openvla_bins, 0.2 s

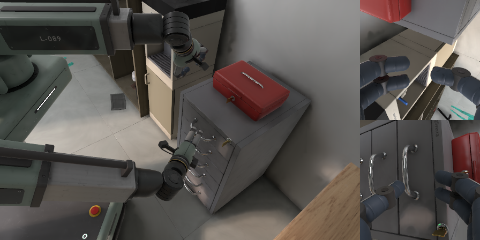R 45 63 778, 30 -41 86, 37 -78 -50, 36, tips 0 -27 145, 12 25 147, -12 25 147. L 40 -183 766, 20 12 97, -70 72 6, 22, tips 0 20 129, 12 -19 131, -12 -19 131. Camera 810, 5 -67 -74

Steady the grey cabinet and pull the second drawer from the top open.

127 141 143 128 128 128 73 128 128 128 128 128 128 128 128 128 127 141 143 128 128 128 44 128 128 128 128 128 128 128 128 128
